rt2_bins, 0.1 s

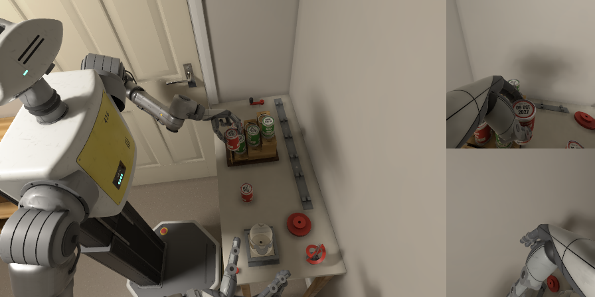R 476 -256 1266, 54 84 1, 78 -49 -38, 104, tips 9 -10 133, 25 112 135, 7 113 135, -11 113 131. L 410 290 1032, 42 -46 -78, -84 -51 -15, 47, tips 13 -15 134, 26 -78 136, 6 -77 135, -11 -47 60. Base. Camera 464 -420 1894, -8 60 -80, 99 0 -11

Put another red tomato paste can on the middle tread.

0 128 128 128 128 128 128 0 128 128 128 128 128 128 128 128 128 128 128 128 136 143 134 128 128 134 177 128 128 128 128 128 128 128 128 128 128 128 128 128 128 128
